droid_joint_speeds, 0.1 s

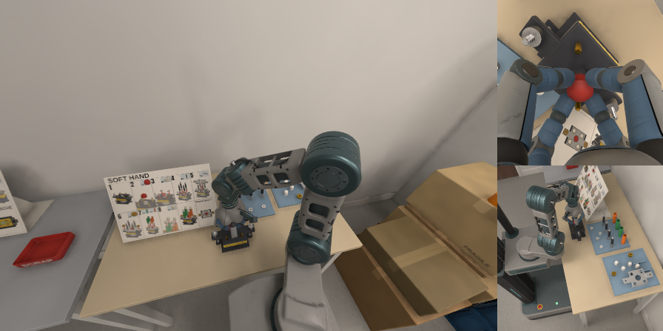R joints 23 -78 -2 133 0 49 -38, 365 155 120, 0 0 -100, -5 100 0, 24, tips 0 -21 156, 21 0 157, 0 22 157, -22 0 157. Torso joints 588. Base. Camera 23 149 747, 74 -13 -67, -17 -99 0

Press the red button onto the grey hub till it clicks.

[-0.01, 0.01, 0.12, 0.08, 0.00, -0.19, 0.00, 0.94, 0.000, 0.000, 0.000, 0.000, 0.000, 0.000, 0.000, 0.000, 0.000, 0.000, 0.000, 0.000, 0.000, 0.000, 0.000, 0.00]
